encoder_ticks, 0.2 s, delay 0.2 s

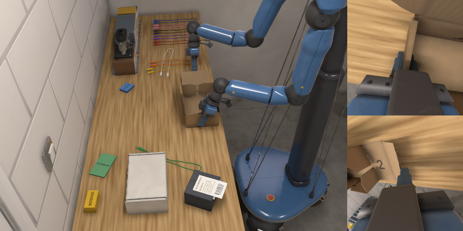R joints 20 10 91 19 -106 -14, 475 -285 923, 2 33 -94, -3 -94 -33, 0. L joints -19 -3 99 -9 -75 18, 490 112 890, 39 2 -92, -2 -100 -4, 14. Torso joints 795. Base. Camera 650 1352 2056, -2 -75 -67, -100 7 -5
2276,2159,3088,2265,842,1891,0,1835,2019,3176,1948,1194,2248,14,795,0,0,2048

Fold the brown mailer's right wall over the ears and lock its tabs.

2254,2155,3116,2279,820,1925,0,1823,2024,3167,1931,1191,2258,11,795,0,0,2048
